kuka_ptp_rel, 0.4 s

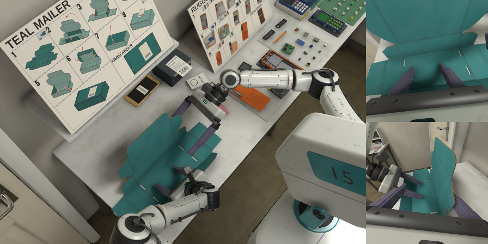R joints 66 44 -72 89 122 -52 -46, 519 -32 949, 6 86 -51, 95 -20 -23, 128. L joints 96 17 -128 121 30 -76 124, 484 72 840, 71 -2 -71, -2 -100 0, 80. Torso joints 351. Base. Camera 134 371 2100, 32 -35 -88, -73 -68 0

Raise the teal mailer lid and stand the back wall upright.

R: PTP_REL {A1 -2.99, A2 5.30, A3 0.04, A4 10.45, A5 -6.28, A6 0.30, A7 -10.08}
R: GRIP(127.9)
L: PTP_REL {A1 0.05, A2 0.03, A3 0.02, A4 0.00, A5 0.06, A6 0.05, A7 -0.05}
L: GRIP(79.7)
